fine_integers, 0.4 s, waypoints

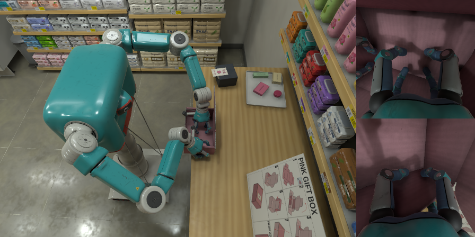R 492 -135 888, 58 0 -82, 56 -72 40, 32, tips 0 -27 123, 23 0 124, 0 19 123, -18 0 123. L 475 2 882, 2 -31 -95, -75 63 -22, 50, tips 0 32 123, 32 0 123, 0 -32 123, -32 0 123. Base. Camera 430 -581 1891, -7 54 -84, 100 6 -5
49159,-13483,88837,25955,10404,8246,3214,0,-2671,12288,2273,0,12359,0,1883,12276,-1755,0,12298,47527,241,88227,12284,-27278,4487,4994,0,3172,12272,3159,0,12300,0,-3162,12289,-3224,0,12287,0,0,0

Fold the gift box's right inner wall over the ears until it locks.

49202,-13425,89324,25718,10165,8376,0,0,14,10851,-1459,0,9687,0,-1576,9825,1727,0,9707,47395,194,87161,12161,-27162,4540,5335,0,3535,12356,3193,0,12308,0,-3205,12299,-4070,0,12582,-9,0,1
